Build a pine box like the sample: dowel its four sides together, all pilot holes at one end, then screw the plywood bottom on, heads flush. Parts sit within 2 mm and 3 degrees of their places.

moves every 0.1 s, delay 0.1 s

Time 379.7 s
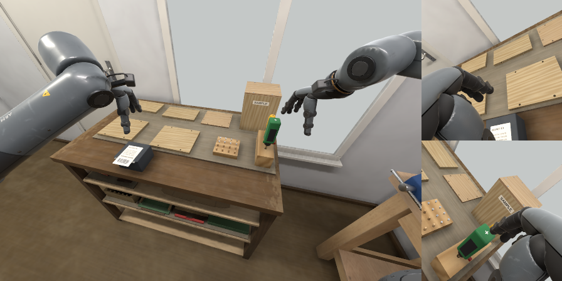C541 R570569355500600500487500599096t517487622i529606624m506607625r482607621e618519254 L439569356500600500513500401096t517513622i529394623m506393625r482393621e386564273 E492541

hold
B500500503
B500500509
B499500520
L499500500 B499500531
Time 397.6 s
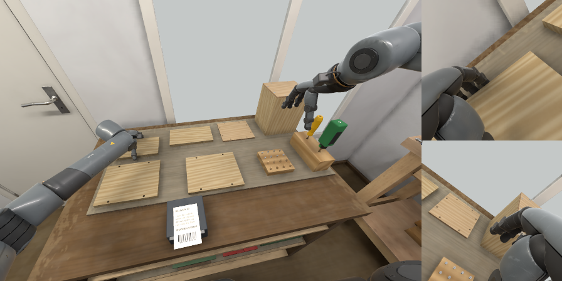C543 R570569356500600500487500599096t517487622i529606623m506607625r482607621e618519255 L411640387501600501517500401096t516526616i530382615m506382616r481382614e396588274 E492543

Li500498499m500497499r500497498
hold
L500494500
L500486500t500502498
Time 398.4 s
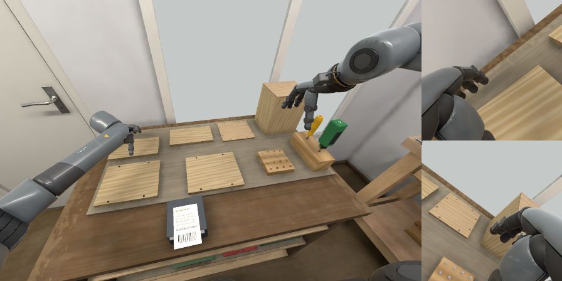C543 R570569356500600500487500599096t517487622i529606623m506607625r482607621e618519255 L411629387501600501517501401096t516530613i531379613m506377615r480377610e394584274 E492543

hold
hold
hold
R499500500500500501500
R495501501500501504500
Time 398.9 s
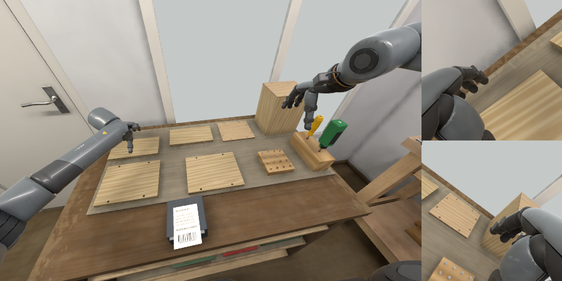C543 R570569356500600500487500599096t517487622i529606623m506607625r482607621e618519255 L411628387501600500517500401096t516529613i531379613m506377615r480377610e394583274 E492543

R488503502500503510500
R480504504499506516500
R473503506498508523500
R467502507497509529500
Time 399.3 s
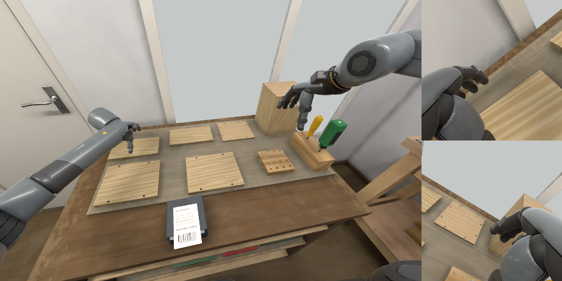C543 R565570357486599500491499600096t517487622i529606623m506607625r482607621e619521256 L411628387501600501517500401096t516529613i531379613m506377615r480377610e394583274 E492543

R461500508495512535500
R457497509491514540500
R455493511488516545500e507531518
R456489514484518549500e505530518
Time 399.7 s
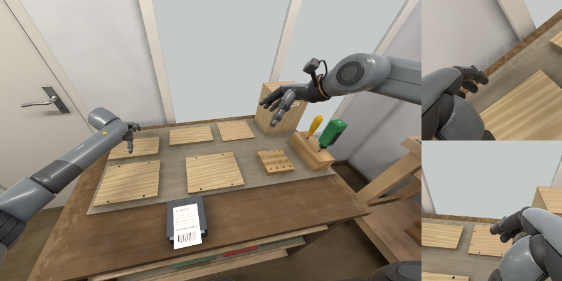C543 R547569360440580499507507599096t517487622i529606623m506607625r482607621e623531262 L411628387501600501517500401096t516529613i531379613m506377615r480377610e394583274 E492543

R457486516478519553500e502535522
R461485519473520556500e500539523
R466486522467521558500e497542524
R471490524462520558500e492541526 L499500500
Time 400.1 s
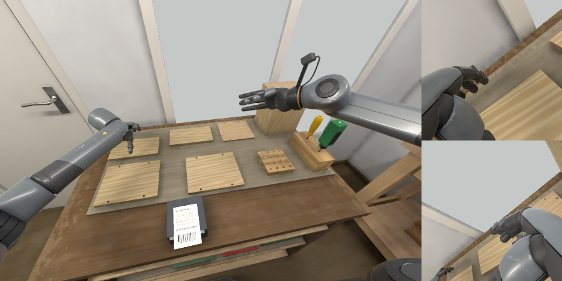C543 R527561367401515507513548587096t517487622i529606623m506607625r482607621e624546271 L411628387501600501517500401096t516529613i531379613m506377615r480377610e394583274 E492543

R474497526457519559500
R475508527452517558500
R472522525447516556500
R467537518444515553500
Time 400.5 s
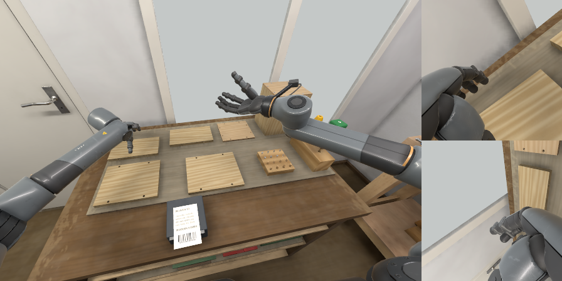C543 R516558380426451546470586542096t517487622i529606623m506607625r482607621e618565283 L411628387501600501517500401096t516529613i531379613m506377615r480377610e394583274 E492543

R459549509441514549500
R451556498440512544500e465531526
R445557487439511540500e463524525
R442553478438511536500e461520524
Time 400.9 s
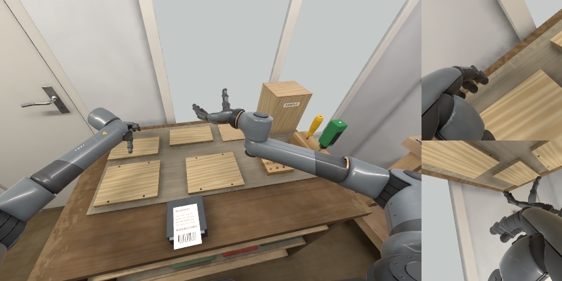C543 R501578386473476593416554489096t517487622i529606623m506607625r482607621e605580294 L411628387501600500517500401096t516529613i531379613m506377615r480377610e394583274 E492543

R443543472441511530500e462514522
R447532467445509525500e464508520
R451523464450508520500e468504517
R455516461454506515500e470501515
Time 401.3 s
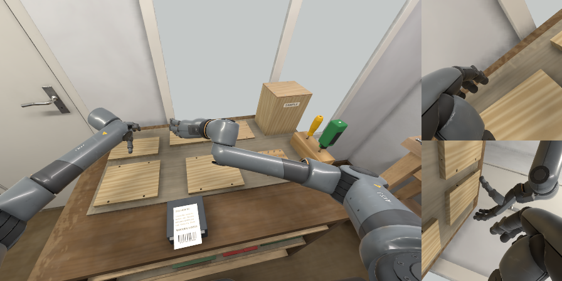C543 R477600375483549585402494483096t517487622i529606623m506607625r482607621e589588303 L411628387501600500517500401096t516529613i531379613m506377615r480377610e394583274 E492543

R459511459459504511500e473500512
R463508458463503507500e474500510
R468506459467503504500e476499509
R474503462472502502500e480498507
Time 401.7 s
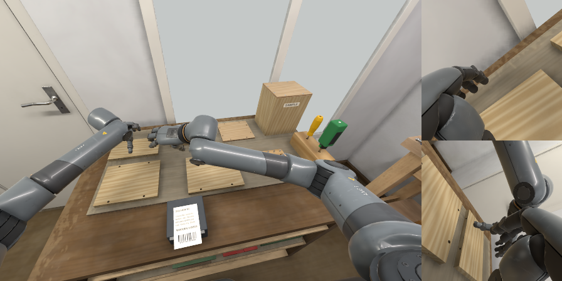C543 R458607356476587543404472503096t517487622i529606623m506607625r482607621e576588308 L411628387501600501517500401096t516529613i531379613m506377615r480377610e394583274 E492543

R480501467478501501500e484499505
R485500473483501501500e488499504
R489499481488501500500
R494499489493500500500
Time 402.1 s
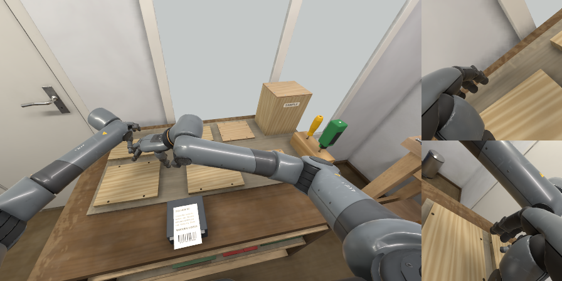C543 R449608341475596511405473515096t517487622i529606623m506607625r482607621e569588311 L411628387501600500517500401096t516529613i531379613m506377615r480377610e394583274 E492543

hold
R500500499499500500500
hold
hold
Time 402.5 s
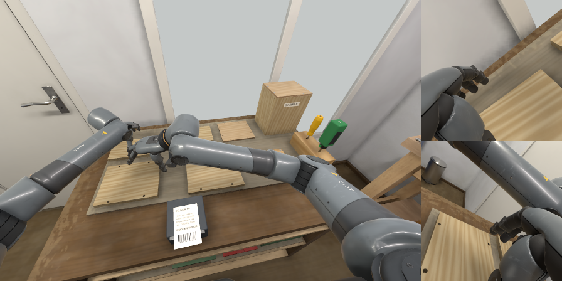C543 R447608337475597505405475517096t517487622i529606623m506607625r482607621e567588311 L411628387501600500517500401096t516529613i531379613m506377615r480377610e394583274 E492543

hold
Lt501499501i500501502
Lt501495504i499506505m500504503r500502502
Lt500489507i499512509m500509507r501507506
Lt500486507i498514509m500513509
Lt500489505m500512507r501510507
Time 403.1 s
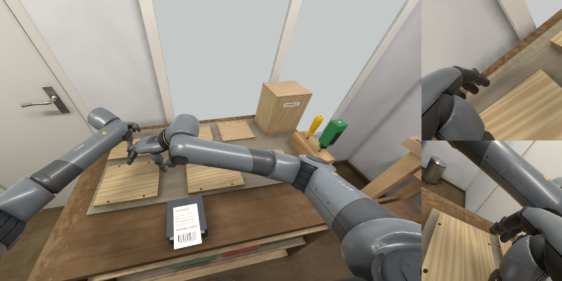C543 R447608337475597505405475517096t517487622i529606623m506607625r482607621e567588311 L411628387501600500517500401096t517524617i530384618m506381618r481379613e394583274 E492543

Lr501510506
Lt500497501r501508504
hold
R500501500t500502501i500498501m500498500r500498500 L500500498500501500500t500497501i500502501m500503500r500504501
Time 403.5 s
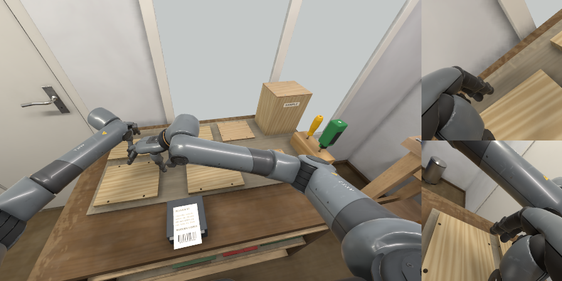C543 R447608337475597505405475517096t517487622i529606623m506607625r482607621e567588311 L411628387501600500517500401096t517514622i529395624m506393624r482391620e394583274 E492543

R499506497t500504501i500496501m500495500r500495500 L498499483502509499500t500493502i500505501m500505500r501506500
R497513494 L496499465504519498500t500491502m500505500e471493461
R495516492t500504501i499495501m500495500r500495500 L494498455505523498500i500505500m500505500r500505500
R495517492t500505501i500495500m500495500r500495500 L494498452505525497500m500505500r500505500
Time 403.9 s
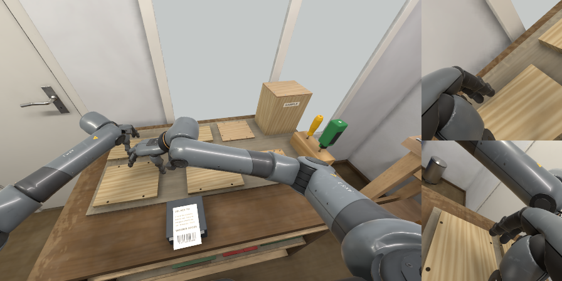C543 R447611336475597505405475517096t517491623i529602625m506603625r482602621e567589310 L410628380502600503504503400092t517507623i528400625m506397624r482398621e388582265 E492543

R496517493t500507501i500497500m500499500 L494498453505525497500t500491501i500504501m500503500
R496517493t500519502i499492501m500496500 L495498454505524497500t499500500i500501500m500502500r500502500
R497516494t500503500i500498500m500499500 L494499454504524497500m500501500r500501500
R497515494t500496499i500501500m500498500 L494499454504525498500t500504499i500499499
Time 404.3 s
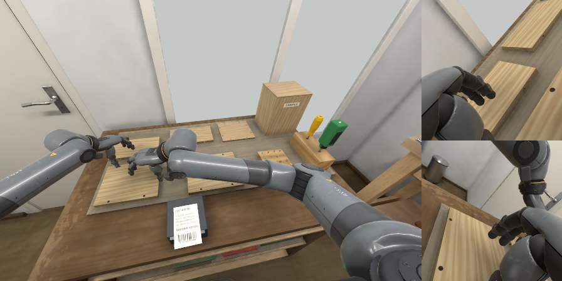C543 R445619333475597505405475517082t517500624i528597625m506599625r483598621e566593308 L408627360508599510469512406081t517500625i528404625m506401624r483402621e377574246 E492543

R496515494500499500500i500503499 L494499454504525498500m500501500
R496515495 L494499455504524497500i500499500
R498514496 L494498455505525497500
R499512497 L495498455505525497500
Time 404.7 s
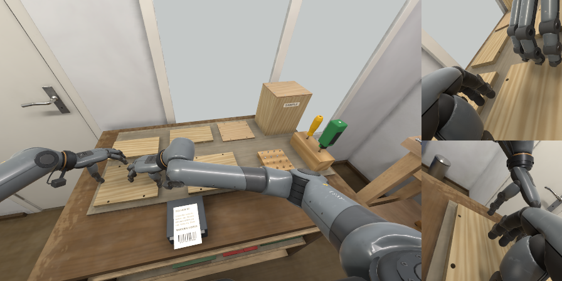C543 R443625331475597504405475517085t517496624i528597625m506598625r483598621e565596306 L405627341515598513439519423084t517504624i528403625m506402624r483403621e374565232 E492543

R499510498 L495501460504522497500
R500509499 L496505467503518498500
R500508500 L497511480501511499500
R500508500 L499515492500505499500
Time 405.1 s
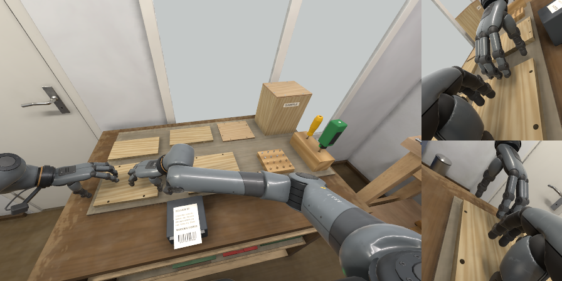C543 R443630330475597504405475517085t517496623i528597625m506598625r483598621e565598305 L403627324522597514419526448085t517504624i528403625m506402624r483403621e374566222 E492543

R500505500 L499511498
L500504500
hold
hold
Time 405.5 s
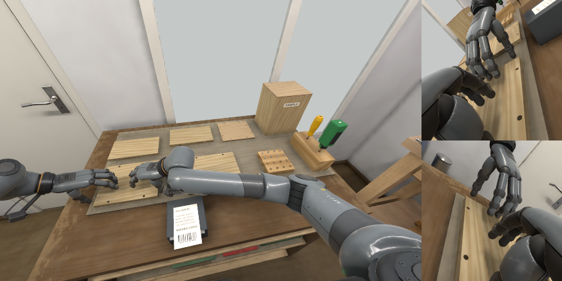C543 R443632330475597504405475517085t517496623i528597625m506598625r483598621e565599304 L403632322523596513417527451085t517504624i528403625m506402624r483403621e375569222 E492543

R500506500 L500505500
R499511500 L499510500
R498511500501500500500 L500511500
R498507500 L501508500
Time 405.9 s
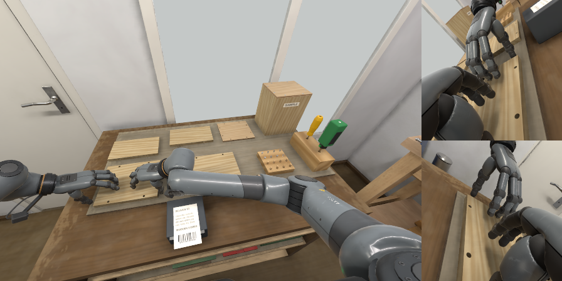C543 R443634330475597504405475517085t517496623i528597625m506598625r483598621e564600304 L403634322523596513417527451085t517504624i528403625m506402624r483403621e375571222 E492543

R497505499 L504504500
R494505499 L506501501
R493505499t501503501 L506501502
R494505499 L505501502
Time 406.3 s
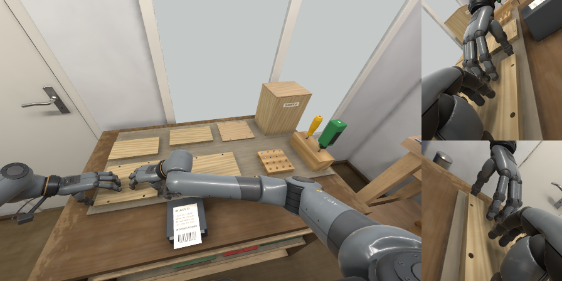C543 R441635330476597505404475516089t516492622i528597625m506598625r483598621e562600304 L404636323523596513417526451085t517504623i528403625m506402624r483403621e375572223 E492543

Rt502508502
Rt502510502
R499503500t503512503 L501499501t501496501
R499502500t503513503 L500498501t501495501
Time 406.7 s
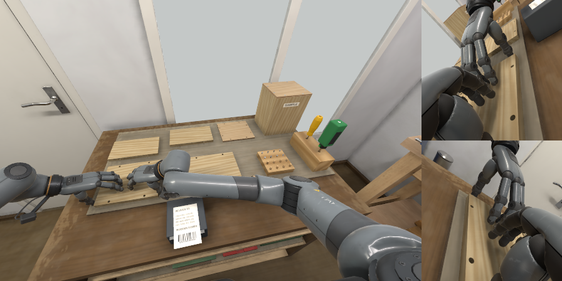C543 R440636330476597505404476516092t515489622i528597625m506598625r483598621e561600304 L406636323523597513417526451088t516507623i528403625m506402624r483403621e375572223 E492543

R498500500t504514503 L500497501
R498497499t503514503 L500494500t501493502
R498488499t503514502 L501486500
R499478500t503513502 L502478501t503491502e497484499
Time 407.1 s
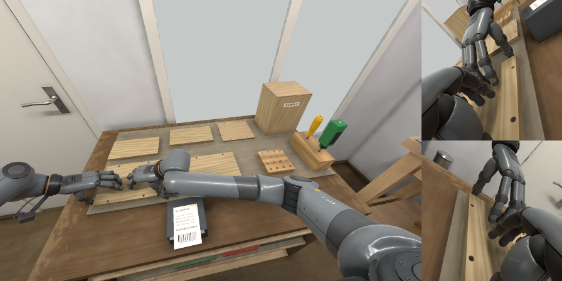C543 R440635330476597505404476516088t516493623i528597625m506598625r483598621e561600304 L405634323523596513417526451090t515509622i528403625m506402624r483403621e375571222 E492543

R499467500t503513502 L503468501t503489502
R498460501 L503460502t504488503
R497456501 L502456503t504487503
R497454501 L502456503t504486503
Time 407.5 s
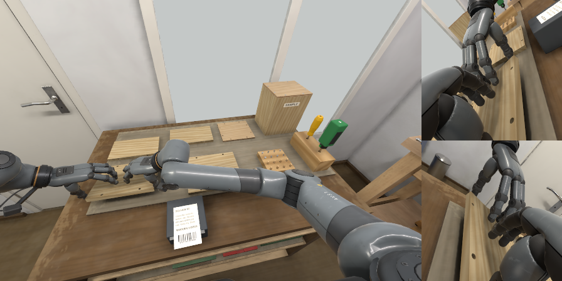C543 R440623331476597505404475516085t516496624i528597625m506598625r483598621e562596307 L405622323523596513417526451090t515509622i528403625m506402624r483403621e374564222 E492543

R497453503 L502454505t504485503e498479501
R497453504 L502454506t504484502e499480504
R497454506e495486507 L502454507t504483502e500483505
R497455505t504513502e493479512 L502456506t504483502e499485505
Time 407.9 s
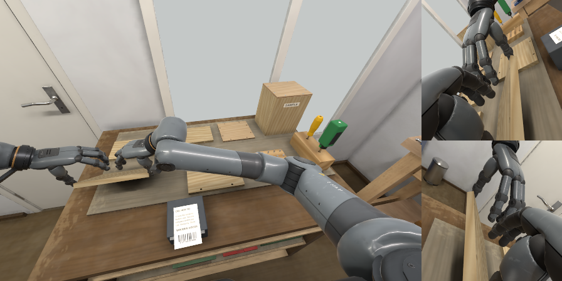C543 R439605332476597505405475516086t516495623i528597625m506598625r483598621e560588312 L405604325522597513417526451089t516508623i528403625m506402624r483403621e374556222 E492543

R497460500e495478512 L503461502e500487502
R498467495t504514502e497484507 L504468497t504484502
R501476483e499492503 L507477486t504483502
R503484473t504515502 L509485475
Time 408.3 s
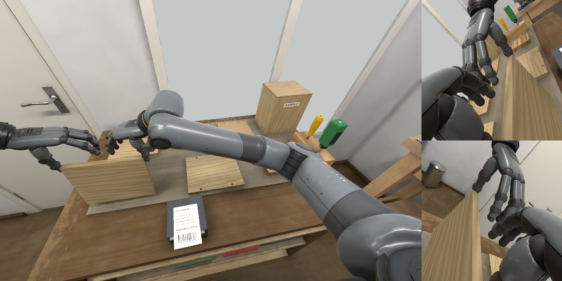C543 R439589333476597505405475516087t517494623i528597625m506598625r483598621e558580316 L404588326522597513417526451087t516506623i528403625m506402624r483403621e374550223 E492543

R504493464t504516502 L509494465t505482502
R504500459499500501500 L509501461
R502508467t505517502 L507509469500500500500t505482503
R501514479 L506514481e506514481
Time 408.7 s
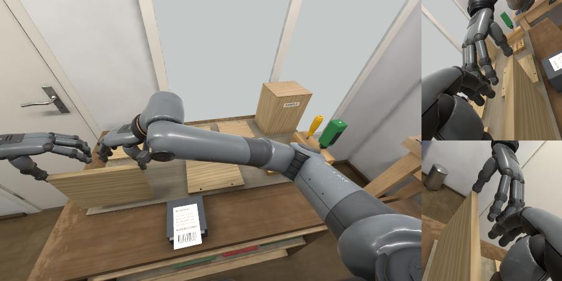C543 R442586321475597505405475516087t516494623i528597625m506598625r483598621e560581315 L407585313523596514417526451087t517506623i528403625m506402624r483403621e376559211 E492543

R500519491t505518502 L505519492e504506489
R499521497 L504522498t504481502e502503495
R498516498t504518502 L504517500
R497510497 L504511500
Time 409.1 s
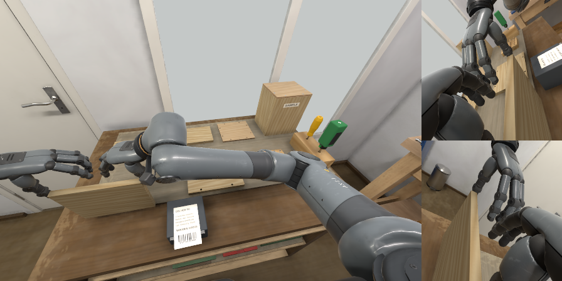C543 R443594316475597505405475516086t517495623i528597625m506598625r483598621e562586313 L407593308522597513416526452086t517505624i528403625m506402624r483403621e377564205 E492543

R497506497t504519502 L504507500
R498505498 L504506499
R498502498t505519502 L504503500t505481502
Rt505519502
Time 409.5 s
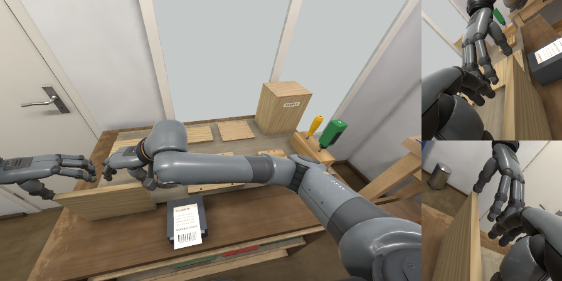C543 R443598315476597505404475516086t516495623i528597625m506598625r483598621e563588312 L407597308522597513416525452086t516505624i528403625m506402624r483403621e378564205 E492543

hold
R497498498t505520502
hold
hold
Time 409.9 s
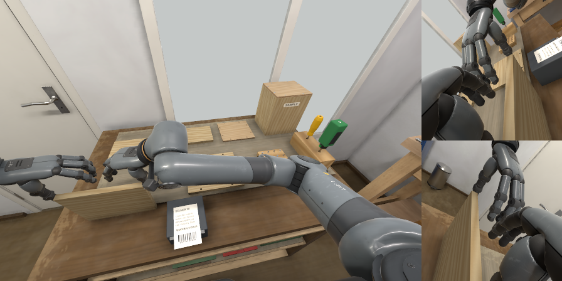C543 R443598316476597505404475516086t516495623i528597625m506598625r483598621e563588312 L407597308522597513416525452085t516504624i528403625m506402624r483403621e378564205 E492543

hold
Rt506521502 Lt505481502
hold
hold
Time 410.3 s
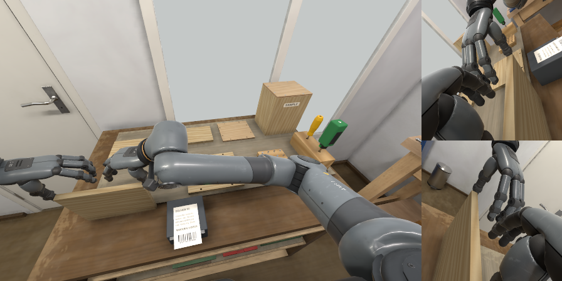C543 R443598316476597505404475516086t516495623i528597625m506598625r483598621e563588312 L407597308522597513416525452085t516505624i528403625m506402624r483403621e378564205 E492543

hold
R495497510t505522502 L502498512t506481502
R493496524 L500497526
R491498534 L499499537
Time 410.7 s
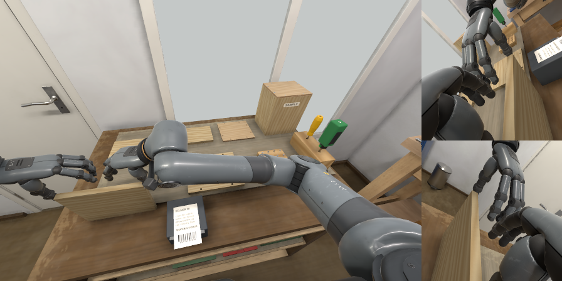C543 R442598318476597505404475516086t517495623i528597625m506598625r483598621e562588312 L407597310522597513416525452086t517505624i528403625m506402624r483403621e377564208 E492543

R490501539 L498503541
R490505539 L497506542501499498500
R489509538t505523502 L496509540t505480502
R489514536 L496514539
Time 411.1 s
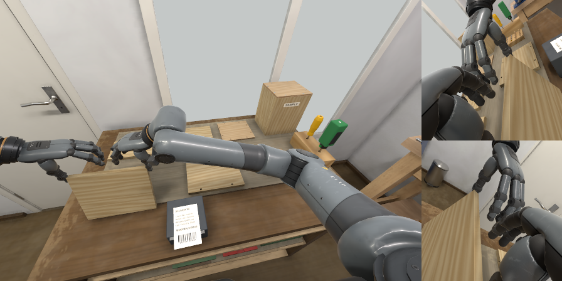C543 R440600333476597504404476516086t517495623i528597625m506598625r483598621e560584314 L404599326522597513416525452086t517505623i528403625m506402624r483403621e374557223 E492543

R490518535t504522502 L497519538t504480502
R491522532 L499524535
R491526529 L500528531e507521530
R491530525 L501531528e509521528
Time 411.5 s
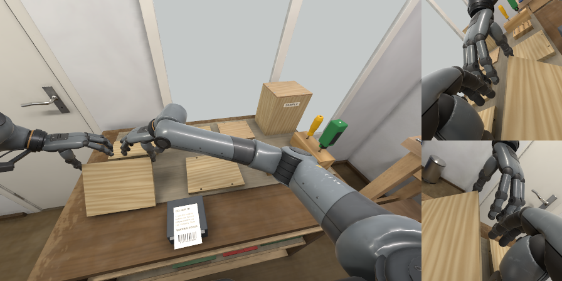C543 R437608349476597504404476516084t518497624i528597625m506598625r483598621e555583314 L401607341523597513416526452086t517505624i528403625m506402624r483403621e375568239 E492543

R492532521t503520502 L501533525e511523525
R492535517 L502537521e511521522
R493536514 L503538517
R494532508t504519502 L504532512
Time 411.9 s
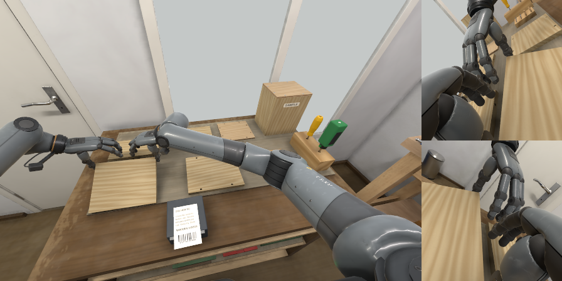C543 R436623360476597504404476516083t517497624i528597625m506598625r483598621e549585313 L400622352523597513416526452086t517505624i528403625m506402624r483403621e379576250 E492543

R494527503t504518502 L505526508t504480502
R495519501 L505519504
R495513499t504517502 L505514503
R497506499 L503508502t504479502
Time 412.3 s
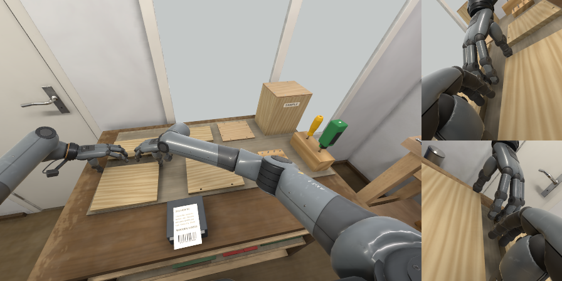C543 R435635363476597505404476516084t516497624i528597625m506598625r483598621e545588311 L399634355522597513416526452086t517505623i528403625m506402624r483403621e383582254 E492543

R500505499 L501502502
R502505500t505516501 L499501501
R504505500 L497501501t504482501
R504503500t504512501 L497499501t504485501
